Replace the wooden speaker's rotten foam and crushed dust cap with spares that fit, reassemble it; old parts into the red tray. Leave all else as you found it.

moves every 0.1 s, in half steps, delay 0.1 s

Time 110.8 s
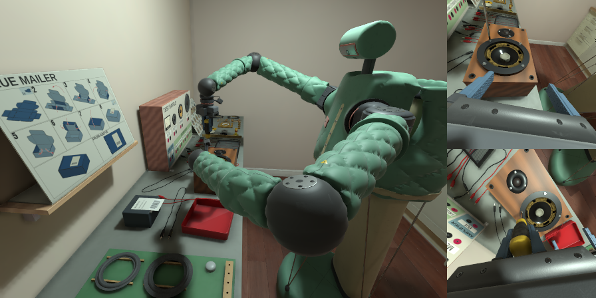C523 R480586514499600500588501453029e552503615 L495614468530553579594500465110e533552315

R502502503500390500500e485538502
R502502503500390500500
R501502502500388500500e486532499
R501502502500388500500
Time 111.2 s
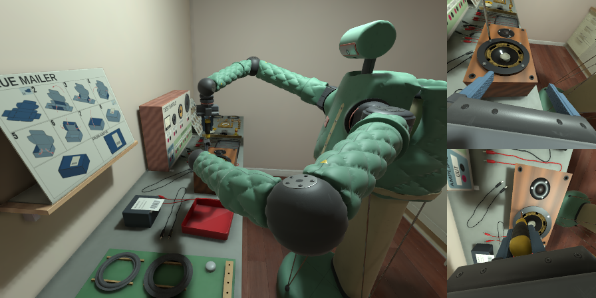C523 R479586514500600499594500533029e551509617 L495614468530553579594500465110e533551315

R503502501500386500500e486530496
R504502502500388500500
R504502502500388500500e486532496
R504502502500388500500
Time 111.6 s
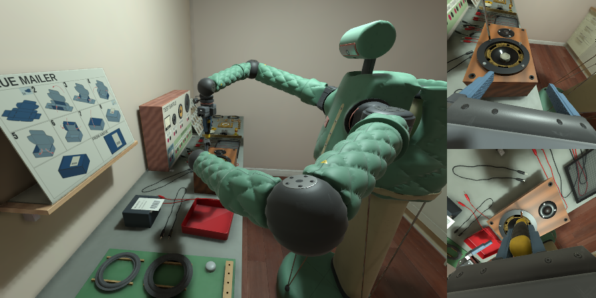C523 R479586514500600500529500596029e550515618 L495614468530553579594500465110e534551315

R504502502500386500500e488526495
R502502503500388500500
R501498502500412500500
R501488502500458500500
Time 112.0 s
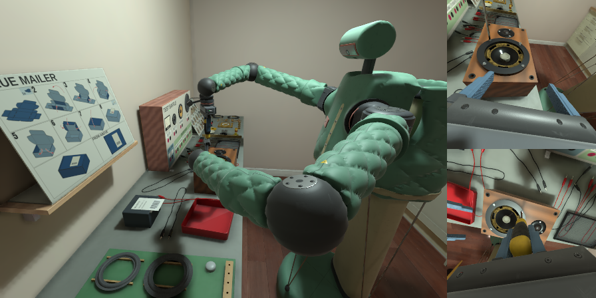C523 R479586514500600500453500588029e549519619 L495614468530553579594500465110e534552315

R503484501
hold
R504494502500526500500e492498491
R502496503500570500500
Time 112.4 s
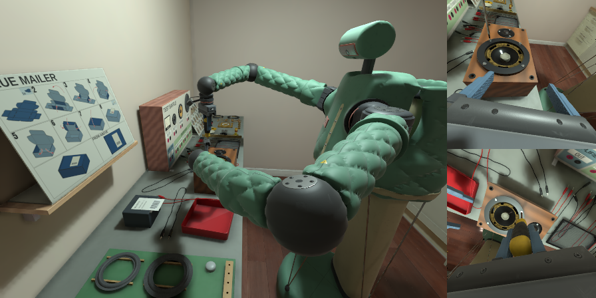C523 R480584514500600500451500587029e549519619 L495614468530553579594500465110e534552315

R502498503500600500500e498484492
R504498502498606501500
R503494501498610501500
R504498502500610500500e492488486
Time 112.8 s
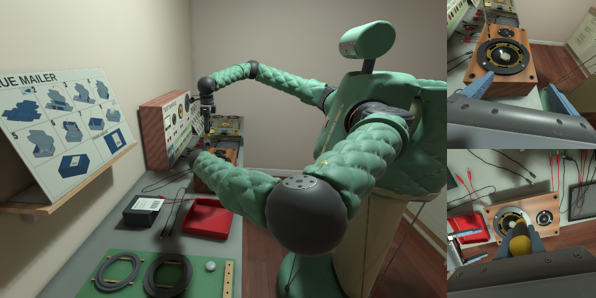C523 R479584514500600499533501594029e550514619 L495614468530553579594500465110e534552315

R502498503500610500500
R503496501500610500500e494482485
R503496501500608500500
R504496502501608502500e496480486
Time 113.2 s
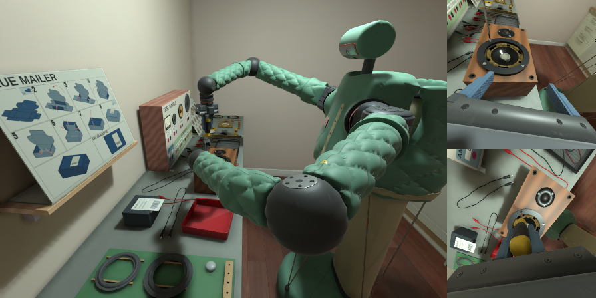C523 R479584514500600500587500549029e551510618 L495614468530553579594500465110e534551315

R504496502501612502500
R504496502500612500500e495478484
R502496503498610501500
R503498501499610503500
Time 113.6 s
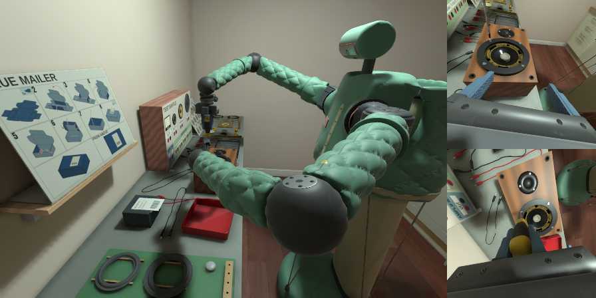C523 R480584514500600500594500466029e552504616 L495614468530553579594500465110e534552315

R504498502500608500500e493480481
R503496501500608500500
R503496501500608500500e494476478
R503496501500612500500
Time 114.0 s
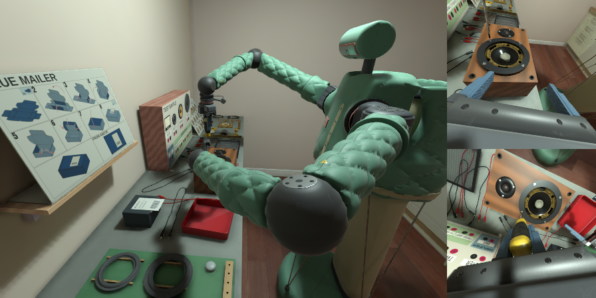C523 R480584514499600500538500408029e553498613 L495614468530553579594500465110e534551315

R502496503501610502500
R504498502500612500500e495472475
R503496501500610500500
R503496501500610500500
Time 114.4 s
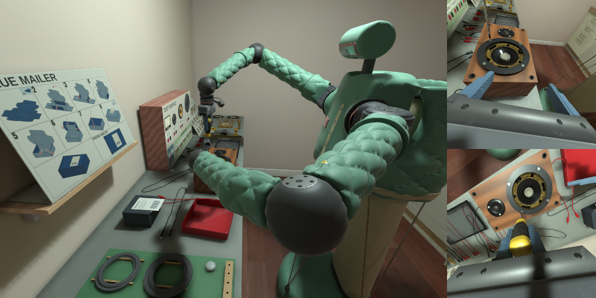C523 R480584514500600501447500415029e554488608 L495614468530553579594500465110e534551315

R503496501501608502500e496470470
R502500503501590502500
R503508501500546500500
R504512502
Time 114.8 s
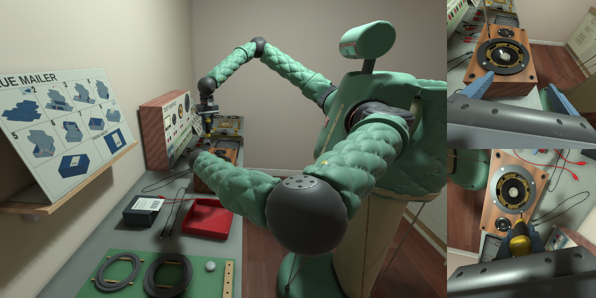C523 R480585514500600501408500461029e555483605 L495614467530553579594500465110e534552315

hold
R502502503500480500500
R502502503500436500500
R504502502500400500500e480544514
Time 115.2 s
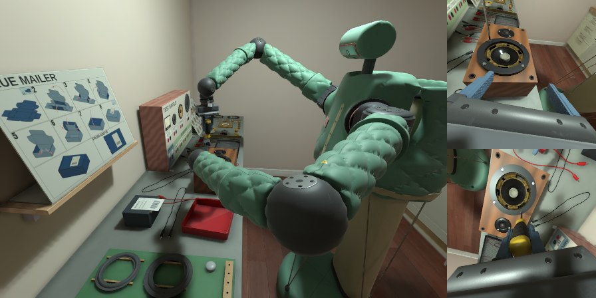C523 R480586514500600500418500442029e554486606 L495614468530553579594500465110e533552315

R504502502500390500500
R504502502500386500500
R502502503500386500500e484546512
R502502503500386500500
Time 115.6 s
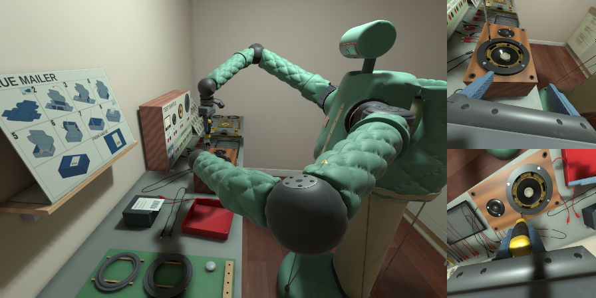C523 R480586514500600500488500401029e553493611 L495614468530553579594500465110e533551315

R502502503500388500500
R502502503500386500500e485544509
R502502503500388500500
R504502502500388500500
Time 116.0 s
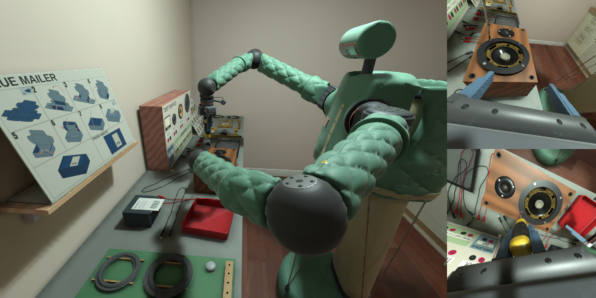C523 R480586514500600500565500424029e552500614 L495614468530553579594500465110e533551315

R502502503500386500500e486538504
R502502503500386500500
R503502501500388500500e485536502
R501502502500388500500
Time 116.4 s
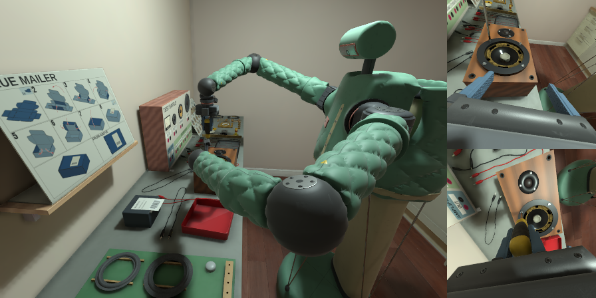C523 R480586514499600500599501488029e552505616 L495614468530553579594500465110e533552315

R501502502500388500500e487534501
R502502503500386500500
R504502502500386500500e486536499
R504502502500388500500
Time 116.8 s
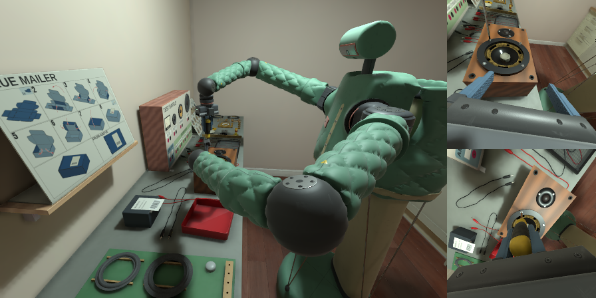C523 R479586514500600500568500573029e550512618 L495614468530553579594500465110e534552315

R504502502500388500500e487530498
R504502502500388500500
R503502501500386500500e489526497
R503502501500388500500
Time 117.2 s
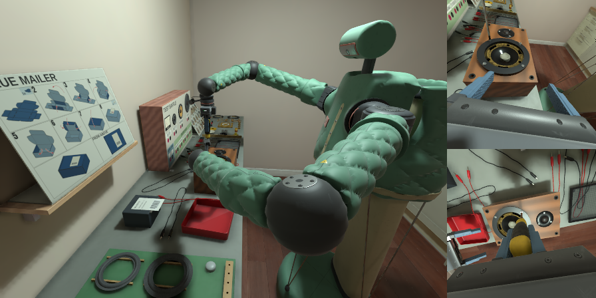C523 R480586514500600500491500600029e550516619 L495614468530553579594500465110e533552315

R503502501500404500500
R502502503499450498500
hold
R504502502500496500500
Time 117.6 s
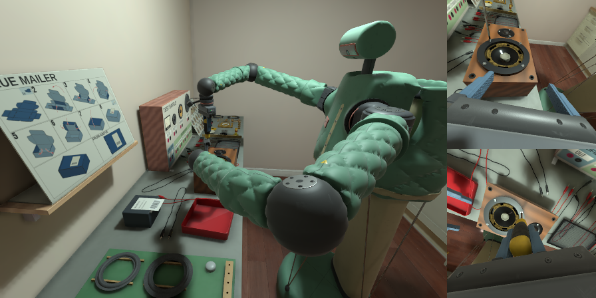C523 R479586514501600500450500587029e549519619 L495614468530553579594500465110e534552315

hold
R504498502
R504490502
R504486502
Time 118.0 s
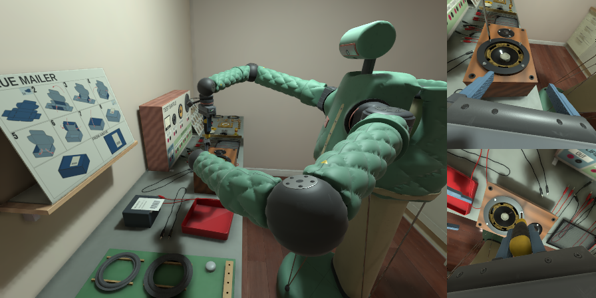C523 R479586514500600500449500586029e549519619 L495614468530553579594500465110e534552315

R504488502e493498492
R504494502500516500500e493496492
R503496501500558500500
R501496502498594501500e495494491
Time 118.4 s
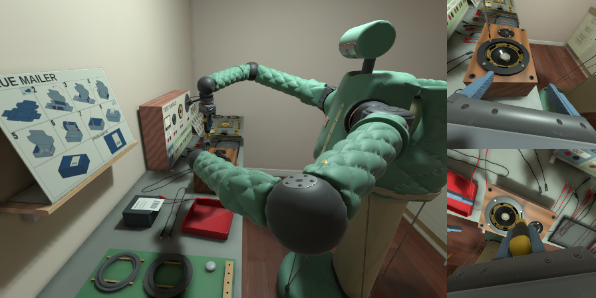C523 R480584514501600500467500594029e549517619 L495614468530553579594500465110e534551315

R501496502499608503500
R504496502500608500500e497484490
R504498502500604500500
R502496503500606500500e496486489
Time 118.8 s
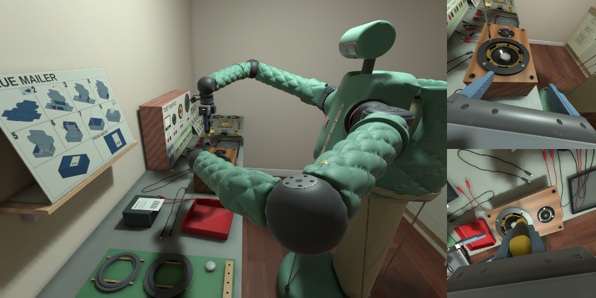C523 R479584514500600500546500589029e550512618 L495614468530553579594500465110e534551315

R504496502498608501500
R503496501498610501500e495484487
R504496502500608500500
R503496501500606500500e493482483
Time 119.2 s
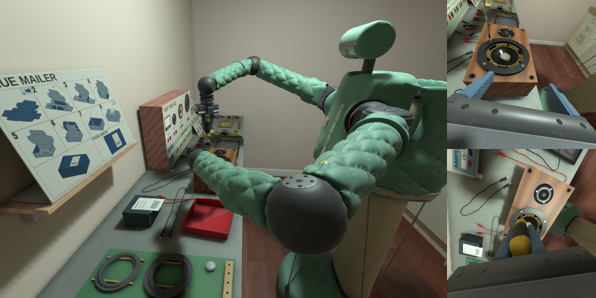C523 R479584514500600499593501536029e551509617 L495614468530553579594500465110e534551315

R503498501501608502500
R501496502501608502500e494480482
R504498502500606500500
R504496502500608500500e494480482
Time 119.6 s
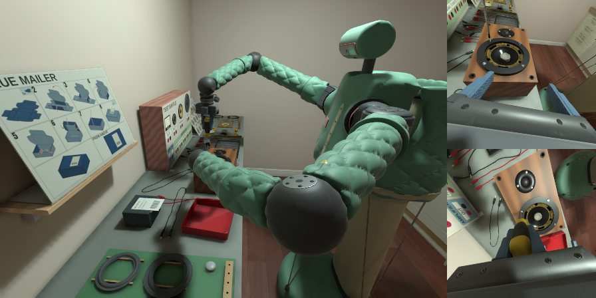C523 R479584514499600500590501457029e552503615 L495614468530553579594500465110e534551315

R504496502500608500500
R502498503500590500500e494482482
R504508502500548500500
R503512501
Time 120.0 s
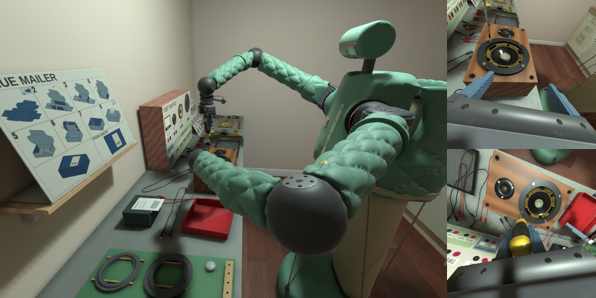C523 R480585514500600500539500408029e553497613 L495614468530553579594500465110e534552315

hold
R502502503500482500500
R502502503500440500500
R502502503500406500500e484538505
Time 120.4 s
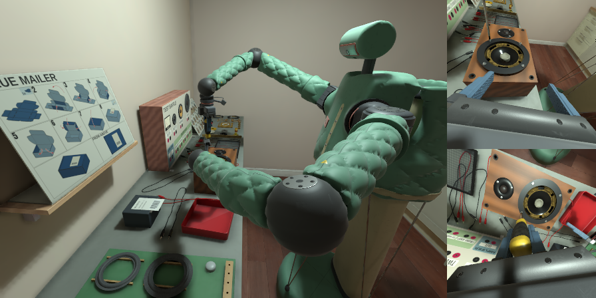C523 R480586514500600500556501417029e552499613 L495614468530553579594500465110e533552315

R502502503500392500500
R504502502500390500500e486536504
R504502502500390500500
R503502501500392500500e485538502
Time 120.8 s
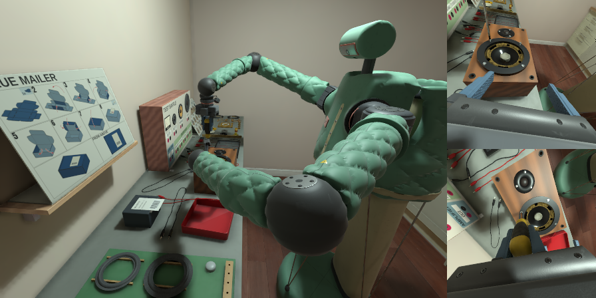C523 R480586514499600500599501484029e552505616 L495614468530553579594500465110e533552315

R501502502500392500500
R502502503500388500500e487534501
R502502503499390498500
R504502502500392500500e487530498
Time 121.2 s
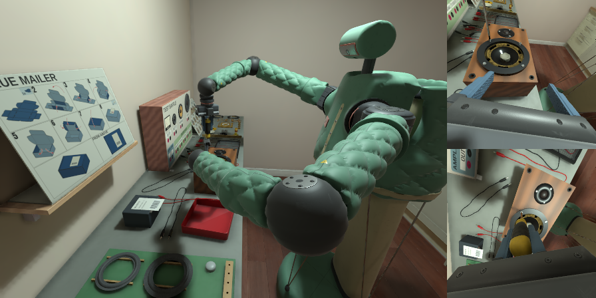C523 R479586514500600500580500560029e551510617 L495614468530553579594500465110e533551315

R503502501500390500500
R503502501500388500500e487532498
R503502501500390500500
R504502502500390500500e486532496
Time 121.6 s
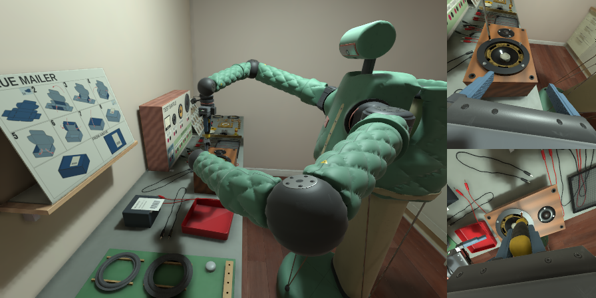C523 R479586514500600500510500599029e550515618 L495614468530553579594500465110e534552315

R502502503499390498500
R502502503499406498500e489524497
R504502502500448500500
hold
